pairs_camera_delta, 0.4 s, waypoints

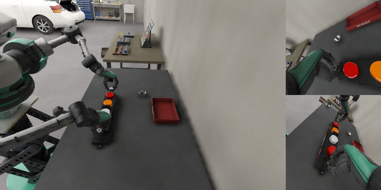R -195 157 639, -5 82 58, 20 -56 81, 24, tips 16 27 124, 24 66 125, 6 67 125, -10 41 58, -22 40 52. L -202 -45 919, -6 81 59, -85 27 -46, 25, tips 15 -26 124, 23 -66 126, 5 -65 124, -9 -42 56, -22 -42 51. Base. Camera 596, 5 -81 -58

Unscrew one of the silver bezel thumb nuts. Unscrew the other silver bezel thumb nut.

R: position x=-1 y=-1 z=+0 rotation rx=-1.8 ry=+37.0 rz=+26.5 grip=+7 thumb thumb_x=+0 thumb_y=-4 thumb_z=+0 index index_x=+0 index_y=+3 index_z=+0 middle middle_x=+0 middle_y=+4 middle_z=+0 ring ring_x=+0 ring_y=-1 ring_z=+5 little little_x=+1 little_y=-1 little_z=+7 | L: position x=+0 y=+0 z=+1 rotation rx=-2.7 ry=+37.1 rz=+26.7 grip=+7 thumb thumb_x=+0 thumb_y=+3 thumb_z=+1 index index_x=+1 index_y=-4 index_z=+0 middle middle_x=+0 middle_y=-4 middle_z=+1 ring ring_x=+0 ring_y=+2 ring_z=+7 little little_x=+0 little_y=+2 little_z=+5 | base forward=+0 left=+0 turn_left=+0.0
